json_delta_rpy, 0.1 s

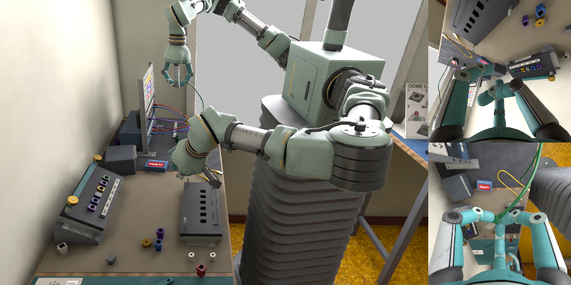R 491 -179 352, 0 1 -100, -77 64 0, 8, tips 0 -19 132, 8 5 132, -7 5 132. L 511 196 233, 21 -54 -82, 43 80 -42, 31, tips 0 -29 102, 18 -10 146, -18 -11 147. Base. Camera 562 863 697, -18 -86 -48, -98 18 5

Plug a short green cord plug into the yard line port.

{"right": {"position": {"x": 4.7, "y": 7.4, "z": 6.3}, "rotation": {"roll": 0.5, "pitch": -0.1, "yaw": -3.9}, "grip": 0.00}}
